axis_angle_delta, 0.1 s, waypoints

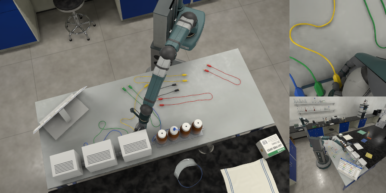R -23 -768 42, -27 -86 -43, 30 35 -89, 2, tips 19 35 107, 18 58 107, 6 45 63. Base. Camera 297 -1255 1943, -17 37 -91, 93 37 -3

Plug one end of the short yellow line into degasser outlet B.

position: 0.6 -0.8 0.3; rotation: 0.80 0.17 0.57 2.0; gripper: 0.0; thumb: 0.1 1.9 -1.1; index: 0.4 -1.9 -1.3; middle: 0.0 0.0 0.1
base: 0.0 0.0 0.0
